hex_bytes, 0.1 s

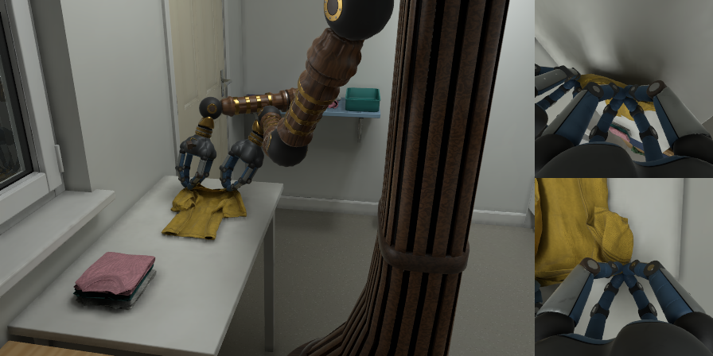R -288 660 1552, -30 91 -27, -54 8 84, 7, tips 0 -16 178, 10 -1 176, 0 11 177, -12 0 177. L -141 658 1525, -52 83 -20, 72 55 43, 5, tips 0 13 176, 8 1 173, 1 -12 175, -12 -1 175. Base. Camera 1521, 0 38 92, 100 1 0

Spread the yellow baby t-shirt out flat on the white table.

7F680B80D805804804FFF800800800800800800800800800800800800803810803800800800FFF800800800800800800800800800800800800800800800
